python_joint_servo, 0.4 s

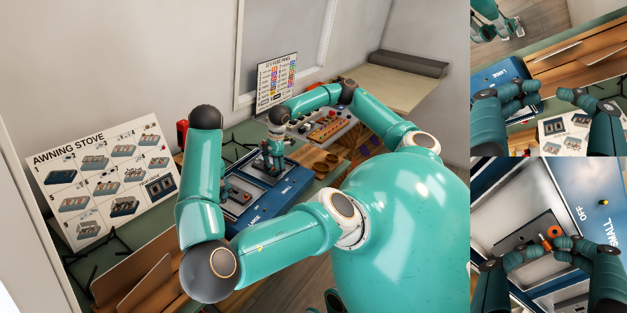R joints 130 45 -86 102 -77 82 100, 467 -4 77, 1 0 -100, -96 28 -1, 14, tips 0 -16 129, 12 15 130, -12 15 130. L joints 144 120 -83 125 -62 110 115, 331 391 224, 0 0 -100, 25 97 0, 20, tips 0 19 129, 12 -18 131, -12 -18 131. Torso joints 346. Base. Camera -137 725 752, 62 -56 -55, -64 -76 5
right.servo_j([2.262, 0.782, -1.504, 1.778, -1.350, 1.426, 1.745])
right.gripper.move(0.014)
right.move_thumb(0.000, -0.016, 0.129)
right.move_index(0.012, 0.015, 0.130)
right.move_middle(-0.012, 0.015, 0.130)
left.servo_j([2.514, 2.090, -1.451, 2.182, -1.082, 1.913, 2.010])
left.gripper.move(0.020)
left.move_thumb(0.000, 0.019, 0.129)
left.move_index(0.012, -0.018, 0.131)
left.move_middle(-0.012, -0.018, 0.131)
torso.move(0.346)
base.move(0.000, 0.000, 0.000)

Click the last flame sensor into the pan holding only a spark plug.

right.servo_j([2.260, 0.781, -1.505, 1.778, -1.353, 1.424, 1.746])
right.gripper.move(0.004)
right.move_thumb(0.000, -0.011, 0.129)
right.move_index(0.012, 0.011, 0.130)
right.move_middle(-0.012, 0.010, 0.130)
left.gripper.move(0.021)
left.move_index(0.012, -0.019, 0.131)
left.move_middle(-0.012, -0.019, 0.131)
